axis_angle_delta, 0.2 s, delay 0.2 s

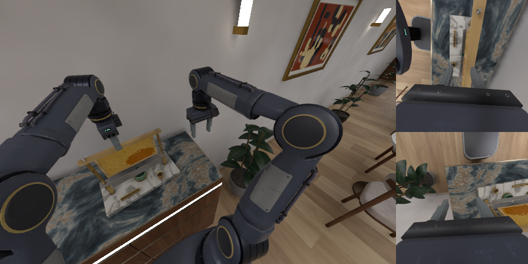R 413 -290 317, 0 0 -100, 0 100 0, 66. L 526 31 317, 0 0 -100, 99 10 0, 42. Base. Camera 46 -47 687, 65 -40 -65, -53 -85 0

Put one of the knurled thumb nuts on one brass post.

right position: -0.1 0.1 0.0; rotation: -0.85 -0.52 -0.03 0.1
left position: -6.8 7.4 -2.8; rotation: 0.52 0.85 -0.08 0.1
base: 0.0 0.0 0.0
